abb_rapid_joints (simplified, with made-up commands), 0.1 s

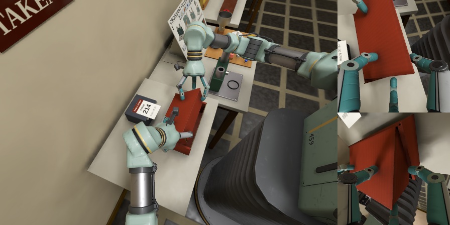R joints 59 38 -46 92 -123 125 -39, 470 -154 940, -27 53 -81, -73 -66 -19, 76, tips 0 -48 146, 39 22 147, -39 23 147. L joints 68 33 -65 100 -109 96 -126, 458 35 939, -19 -56 -81, -89 -24 38, 77, tips 0 46 147, 42 -24 147, -39 -23 147. Torso joints 355. Base. Camera 376 258 1503, 23 -45 -86, -90 -44 -2
T_ROB_R: MoveAbsJ [58.9,38.1,-46.5,91.9,-123.0,124.6,-39.4], v10, fine, tool0;
T_ROB_R: g_MoveTo 75.7;
T_ROB_R: Set_thumb [0.0,-47.7,146.5];
T_ROB_R: Set_index [38.7,22.0,146.8];
T_ROB_R: Set_middle [-38.8,23.3,146.6];
T_ROB_L: MoveAbsJ [67.8,32.5,-65.0,99.9,-109.3,95.7,-125.9], v10, fine, tool0;
T_ROB_L: g_MoveTo 76.7;
T_ROB_L: Set_thumb [0.0,45.7,146.7];
T_ROB_L: Set_index [41.7,-23.8,146.6];
T_ROB_L: Set_middle [-39.2,-22.9,146.6];
Set_torso [354.7];
Set_base [0.0,0.0,0.0];

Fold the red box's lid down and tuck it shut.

T_ROB_R: MoveAbsJ [59.6,38.7,-48.0,96.4,-126.4,123.7,-36.8], v200, fine, tool0;
T_ROB_R: g_MoveTo 73.8;
T_ROB_R: Set_thumb [0.0,-44.7,146.4];
T_ROB_R: Set_index [40.7,23.3,146.5];
T_ROB_R: Set_middle [-37.4,21.3,146.5];
T_ROB_L: MoveAbsJ [70.0,32.0,-67.8,102.9,-113.8,96.4,-122.8], v150, fine, tool0;
T_ROB_L: g_MoveTo 73.9;
T_ROB_L: Set_thumb [0.0,44.7,146.7];
T_ROB_L: Set_index [37.7,-22.8,146.6];
T_ROB_L: Set_middle [-40.0,-23.5,146.5];
Set_base [0.0,-0.2,0.0];
